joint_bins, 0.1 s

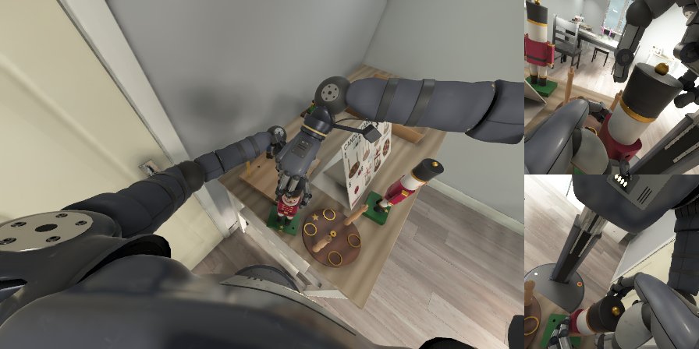R joints 101 18 -105 97 138 -74 -90, 374 10 295, 0 1 -100, -92 40 0, 58, tips 15 10 124, 24 83 125, 6 83 126, -10 39 63, -22 39 58. L joints 47 16 -56 71 109 -98 -25, 378 8 178, -83 3 -55, 4 100 0, 59, tips 16 -9 124, 24 -83 125, 6 -83 125, -10 -43 56, -22 -42 51. Torso joints 796. Base. Head 17 56. Camera 118 21 695, 53 16 -83, 29 -96 0

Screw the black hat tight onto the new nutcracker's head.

126 117 130 120 124 108 103 155 128 128 128 128 128 128 128 128 128 128 128 129 128 128 129 128 128 128 128 128 128 128 117 128 128 128 128 128 128 128 128 128 128 128 128 128 128 128 128 128 128 128 128 128
